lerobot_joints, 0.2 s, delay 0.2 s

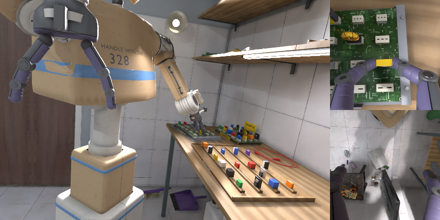R joints 150 59 -121 143 -81 34 129, 241 -340 1140, 0 0 -100, 77 64 0, 126, tips 0 -74 146, 0 74 147. L joints 34 2 97 104 44 -75 -7, 166 659 847, 31 41 -86, 80 -60 -1, 19, tips 0 17 145, 0 -19 145. Torso joints 590. Base. Camera 546 -554 1204, -47 86 -19, 86 49 11
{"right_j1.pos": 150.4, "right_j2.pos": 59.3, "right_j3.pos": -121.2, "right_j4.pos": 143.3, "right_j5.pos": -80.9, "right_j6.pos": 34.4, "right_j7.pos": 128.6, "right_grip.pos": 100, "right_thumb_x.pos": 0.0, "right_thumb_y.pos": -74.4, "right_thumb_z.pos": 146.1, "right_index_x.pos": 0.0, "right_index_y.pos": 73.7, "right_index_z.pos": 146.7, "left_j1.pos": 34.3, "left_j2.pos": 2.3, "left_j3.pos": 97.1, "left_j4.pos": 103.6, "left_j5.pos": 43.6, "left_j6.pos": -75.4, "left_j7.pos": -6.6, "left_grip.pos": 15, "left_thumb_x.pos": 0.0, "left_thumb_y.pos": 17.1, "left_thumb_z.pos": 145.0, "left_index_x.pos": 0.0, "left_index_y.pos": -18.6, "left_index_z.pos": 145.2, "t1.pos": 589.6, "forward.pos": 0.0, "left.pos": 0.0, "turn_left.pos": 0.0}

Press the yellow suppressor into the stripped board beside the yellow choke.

{"right_j1.pos": 150.3, "right_j2.pos": 59.4, "right_j3.pos": -121.2, "right_j4.pos": 143.4, "right_j5.pos": -80.9, "right_j6.pos": 34.2, "right_j7.pos": 128.6, "right_grip.pos": 100, "right_thumb_x.pos": 0.0, "right_thumb_y.pos": -74.4, "right_thumb_z.pos": 146.1, "right_index_x.pos": 0.0, "right_index_y.pos": 73.6, "right_index_z.pos": 146.8, "left_j1.pos": 33.8, "left_j2.pos": 2.3, "left_j3.pos": 96.5, "left_j4.pos": 104.0, "left_j5.pos": 44.1, "left_j6.pos": -76.0, "left_j7.pos": -6.5, "left_grip.pos": 8, "left_thumb_x.pos": 0.0, "left_thumb_y.pos": 18.1, "left_thumb_z.pos": 145.0, "left_index_x.pos": 0.0, "left_index_y.pos": -19.6, "left_index_z.pos": 145.3, "t1.pos": 590.1, "forward.pos": -0.1, "left.pos": -0.2, "turn_left.pos": 0.0}
